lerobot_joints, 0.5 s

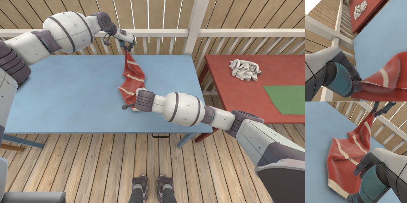R joints 52 27 -74 120 9 -89 70, 521 69 864, 4 0 -100, 99 14 4, 55, tips 21 20 153, 30 96 154, 6 96 155. L joints 90 38 -85 71 96 -44 -56, 897 176 1004, 37 10 -93, -26 96 0, 0, tips 21 -47 153, 30 -62 155, 6 -61 154. Torso joints 541. Base. Head 0 58. Camera 134 0 1504, 53 0 -85, 0 -100 0
{"right_j1.pos": 52.4, "right_j2.pos": 27.1, "right_j3.pos": -74.2, "right_j4.pos": 120.2, "right_j5.pos": 8.6, "right_j6.pos": -89.2, "right_j7.pos": 70.3, "right_grip.pos": 46, "right_thumb_x.pos": 21.4, "right_thumb_y.pos": 20.2, "right_thumb_z.pos": 153.2, "right_index_x.pos": 30.0, "right_index_y.pos": 95.8, "right_index_z.pos": 154.5, "right_middle_x.pos": 5.9, "right_middle_y.pos": 96.0, "right_middle_z.pos": 154.6, "left_j1.pos": 90.3, "left_j2.pos": 38.2, "left_j3.pos": -84.7, "left_j4.pos": 71.1, "left_j5.pos": 96.1, "left_j6.pos": -43.8, "left_j7.pos": -56.4, "left_grip.pos": 0, "left_thumb_x.pos": 20.5, "left_thumb_y.pos": -46.6, "left_thumb_z.pos": 153.4, "left_index_x.pos": 29.7, "left_index_y.pos": -62.2, "left_index_z.pos": 154.8, "left_middle_x.pos": 6.3, "left_middle_y.pos": -61.2, "left_middle_z.pos": 154.0, "t1.pos": 540.5, "forward.pos": 0.0, "left.pos": 0.0, "turn_left.pos": 0.0, "pan.pos": 0.1, "tilt.pos": 58.0}

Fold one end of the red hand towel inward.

{"right_j1.pos": 47.2, "right_j2.pos": 29.4, "right_j3.pos": -80.9, "right_j4.pos": 124.4, "right_j5.pos": -13.4, "right_j6.pos": -86.1, "right_j7.pos": 76.5, "right_grip.pos": 46, "right_thumb_x.pos": 21.5, "right_thumb_y.pos": 20.0, "right_thumb_z.pos": 153.2, "right_index_x.pos": 30.0, "right_index_y.pos": 95.6, "right_index_z.pos": 154.5, "right_middle_x.pos": 5.9, "right_middle_y.pos": 96.2, "right_middle_z.pos": 154.6, "left_j1.pos": 90.4, "left_j2.pos": 38.2, "left_j3.pos": -84.7, "left_j4.pos": 71.0, "left_j5.pos": 96.2, "left_j6.pos": -43.8, "left_j7.pos": -56.5, "left_grip.pos": 0, "left_thumb_x.pos": 26.5, "left_thumb_y.pos": -83.3, "left_thumb_z.pos": 136.3, "left_index_x.pos": 28.3, "left_index_y.pos": -36.2, "left_index_z.pos": 142.1, "left_middle_x.pos": 6.7, "left_middle_y.pos": -50.4, "left_middle_z.pos": 147.6, "t1.pos": 540.1, "forward.pos": 0.1, "left.pos": -0.1, "turn_left.pos": 0.0, "pan.pos": 0.1, "tilt.pos": 58.0}
